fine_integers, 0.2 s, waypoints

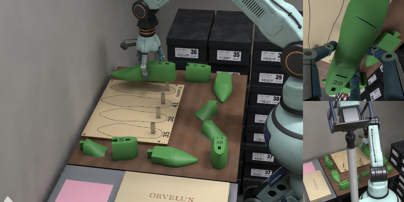R 508 -203 895, 0 -1 -100, -6 -100 1, 57, tips 0 -45 147, 23 22 148, -24 21 148. Base. Camera 113 1403 1858, 20 -81 -56, -98 -21 -4
50803,-20301,89522,31315,-954,1,5651,0,-4518,14742,2343,2197,14850,-2351,2091,14846,0,0,0

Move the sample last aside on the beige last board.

50956,-20063,88522,31305,-915,-3,4267,0,-1226,13760,1376,402,14406,-1223,55,14208,-19,22,1
